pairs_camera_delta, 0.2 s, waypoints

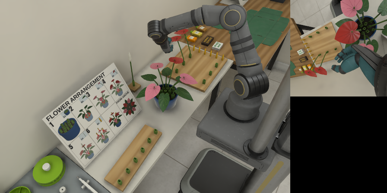R 130 -273 1185, 35 -44 83, 10 89 44, 18, tips 12 25 104, 18 55 105, 4 55 105. Base. Camera 980, -7 -67 -74

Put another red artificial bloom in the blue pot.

position x=+12 y=-16 z=+77 rotation rx=-2.5 ry=-19.2 rz=-22.6 grip=-1 thumb thumb_x=+0 thumb_y=+0 thumb_z=+0 index index_x=+0 index_y=+0 index_z=+0 middle middle_x=+0 middle_y=+0 middle_z=+0
